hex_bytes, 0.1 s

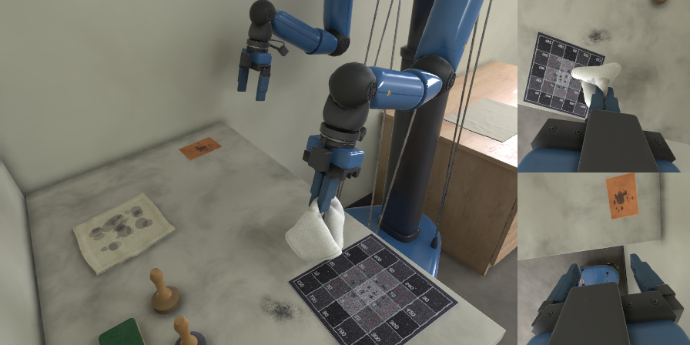R -67 431 1036, -25 95 -18, -57 0 82, 94. L 72 448 513, -27 94 -21, -63 -1 77, 8. Camera 1478, -6 58 81, 100 10 0

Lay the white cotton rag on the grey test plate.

8007FF8008008008000008146E67EB8547F4753F50
